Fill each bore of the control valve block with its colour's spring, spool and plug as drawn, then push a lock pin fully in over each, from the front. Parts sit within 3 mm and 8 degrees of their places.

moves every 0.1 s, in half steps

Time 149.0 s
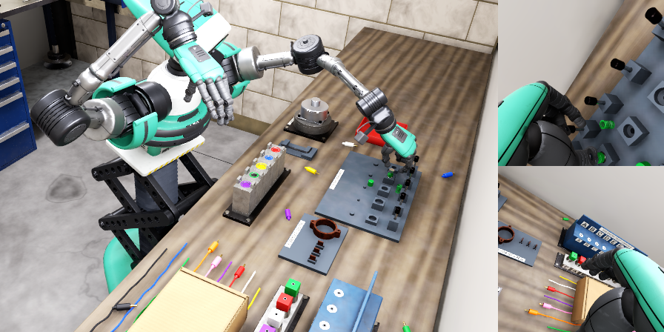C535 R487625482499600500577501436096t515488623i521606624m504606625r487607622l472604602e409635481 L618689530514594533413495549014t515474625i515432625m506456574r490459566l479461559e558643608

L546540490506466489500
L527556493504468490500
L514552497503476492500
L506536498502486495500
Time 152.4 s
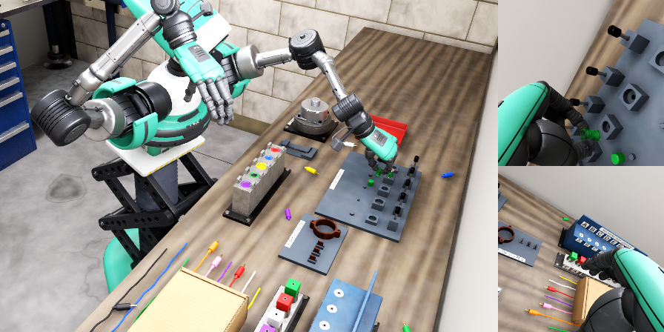C535 R487625482500600500577501436096t515488623i521606624m504606625r487607622l472604602e409635481 L601688527524591533418500557001t515464624i516440626m506456564r490459557l478459552e556638609

L404486487500540500500e500480539
L407486488498540501500e498480533
L405486489499538503500r500499499
L405486489501538502500
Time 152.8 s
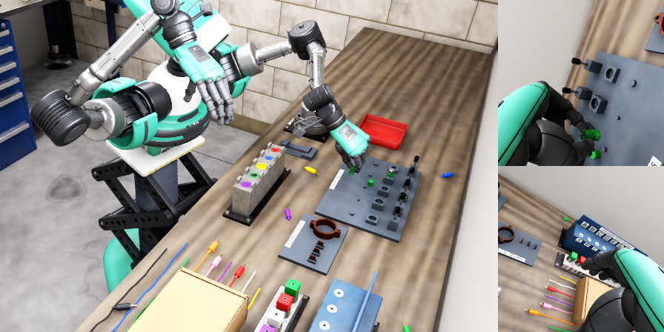C535 R486625482500600500577501436096t515488623i521606624m504606625r487607622l472604602e409635481 L582685524532591525438501578002t515464624i516440626m506455563r490458556l478458551e556634616

L407484488501540502500
L407486488501540502500
L409484489501538502500
L409484489500538500500e494488507
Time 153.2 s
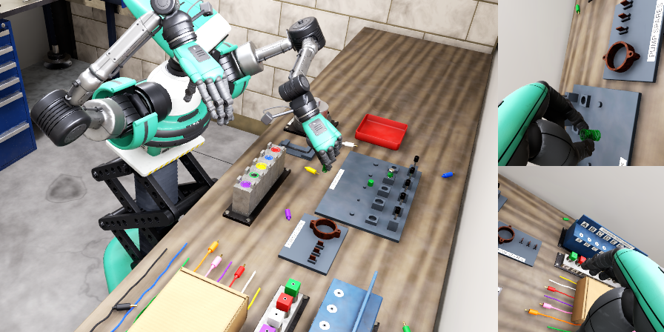C535 R486625482500600500577501436096t515488623i521606624m504606625r487607622l472604602e409635481 L562682521538591515462500593002t515464624i516440626m506455563r490457556l478458551e556632619

L407484488500540500500e493488503
L407486488501540502500e494490500
L408486490501538502500
L409484489499538503500
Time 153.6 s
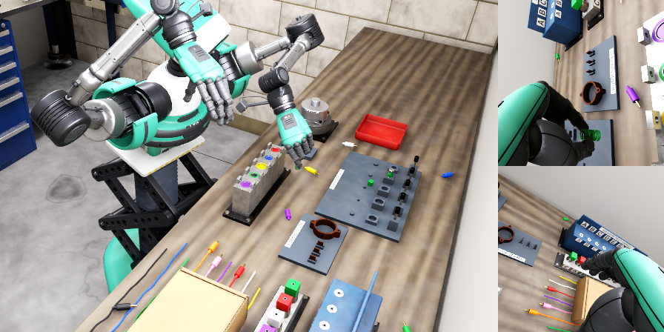C535 R486625482500600500577501436096t515488623i521606624m504606625r487607622l472604602e409635481 L543679518541591504490500600002t515464624i516440626m506455563r490457556l478458551e554630619

L408486490500538500500
L408486490500540500500
L411488488500538500500e493494481
L427502490501532502500e495498483
